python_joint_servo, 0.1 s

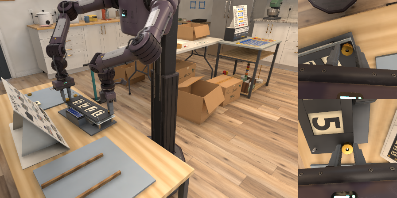R joints 79 30 -123 79 -50 -3 -141, 476 -189 81, 0 0 -100, 97 23 0, 25. L joints 53 33 -96 100 -68 -35 141, 329 95 81, 0 0 -100, 19 98 0, 32. Torso joints 852. Base. Camera 689 971 618, -51 -73 -46, -82 58 -1
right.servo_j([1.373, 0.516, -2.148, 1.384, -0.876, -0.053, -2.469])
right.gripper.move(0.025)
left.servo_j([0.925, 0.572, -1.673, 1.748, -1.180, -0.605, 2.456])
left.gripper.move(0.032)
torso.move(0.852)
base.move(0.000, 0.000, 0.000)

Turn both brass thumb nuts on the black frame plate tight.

right.servo_j([1.372, 0.517, -2.149, 1.384, -0.872, -0.057, -2.470])
right.gripper.move(0.000)
left.servo_j([0.926, 0.570, -1.672, 1.744, -1.180, -0.603, 2.453])
left.gripper.move(0.000)
